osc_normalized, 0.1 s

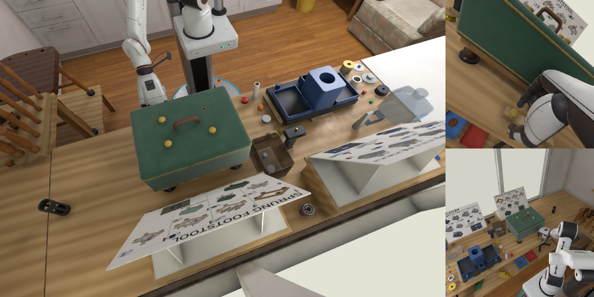R 500 -289 46, 13 0 -99, 99 1 13, 25, tips 21 34 176, 22 100 178, 9 62 106, -14 57 94, -30 55 85. Base. Camera 1123 -218 798, -44 13 -89, 33 94 -2

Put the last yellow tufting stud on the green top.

[0.003, 0.006, -0.021, 0.014, 0.002, -0.001, 0.63, 0.000, 0.000, 0.000, 0.000, 0.000, 0.000, 0.000, 0.000, 0.000, 0.000, 0.000, 0.000, 0.000, 0.000, 0.000, 0.000, 0.000, 0.000]
